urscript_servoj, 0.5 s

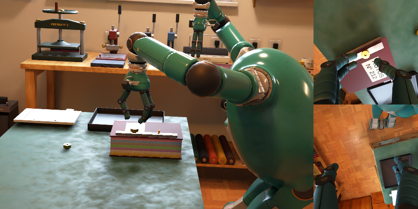R joints 137 89 -54 125 136 -112 -10, 308 -226 280, 0 0 -100, 0 100 0, 126, tips 0 -75 146, 12 74 147, -12 74 147. L joints 89 100 -42 117 108 -99 -152, 424 350 133, 1 0 -100, 96 -28 1, 39, tips 0 29 145, 12 -28 146, -12 -28 147. Torso joints 366. Base. Camera 69 1699 538, 20 -95 -25, -97 -22 5
servoj([2.3830, 1.5506, -0.9499, 2.1813, 2.3819, -1.9505, -0.1742]) # right
rq_move(0) # right
set_thumb([0.000, -0.075, 0.146]) # right
set_index([0.012, 0.074, 0.147]) # right
set_middle([-0.012, 0.074, 0.147]) # right
servoj([1.5526, 1.7516, -0.7297, 2.0449, 1.8776, -1.7230, -2.6474]) # left
rq_move(175) # left
set_thumb([0.000, 0.029, 0.145]) # left
set_index([0.012, -0.028, 0.146]) # left
set_middle([-0.012, -0.028, 0.147]) # left
set_torso([0.366])
set_base([0.000, 0.000, 0.0000])

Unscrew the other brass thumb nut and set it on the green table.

servoj([1.5031, 1.7537, -0.7489, 2.0613, 1.8432, -1.6633, -2.6508]) # left
rq_move(205) # left
set_thumb([0.000, 0.017, 0.142]) # left
set_index([0.012, -0.019, 0.145]) # left
set_middle([-0.012, -0.018, 0.144]) # left
